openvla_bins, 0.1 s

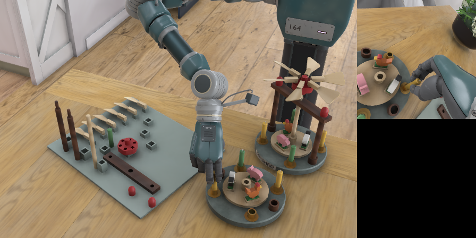R 89 138 1097, 7 81 59, -13 59 -80, 4, tips 15 37 124, 24 55 125, 6 56 125, -10 43 56, -22 41 51. Base. Camera 869, 0 -79 -62

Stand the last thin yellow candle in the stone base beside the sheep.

128 130 130 126 128 128 0 129 130 127 128 128 128 128 127 127 128 128 128 128 128 128 128 128 128
